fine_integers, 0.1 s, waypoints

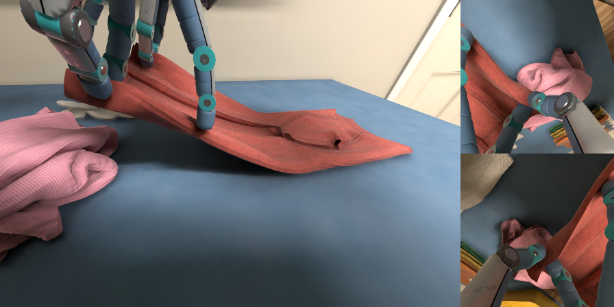R 405 166 123, -13 38 -92, -94 -33 0, 1, tips 0 2 121, 76 0 122, 0 16 121, -75 0 122. L 260 117 122, -14 38 -92, -94 -33 1, 0, tips 0 -3 120, 75 0 121, 0 -16 121, -75 0 122. Base. Head 9 37. Camera 164 13 148, 79 12 -61, 15 -99 0
40546,16615,12323,-23368,16593,4866,103,0,168,12080,7559,0,12179,0,1611,12100,-7504,0,12177,25954,11736,12215,-23373,16581,4942,0,0,-288,12009,7541,0,12144,0,-1562,12095,-7525,0,12199,0,0,0,1488,6496

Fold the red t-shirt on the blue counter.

39896,18555,14225,-23174,16453,5191,0,0,2365,10174,7560,0,12138,0,-1756,9616,-7533,0,12192,25293,13645,14110,-23161,16429,5291,0,0,-2317,10167,7648,0,12147,0,1672,9677,-7491,0,12214,-74,0,-2,1487,6411
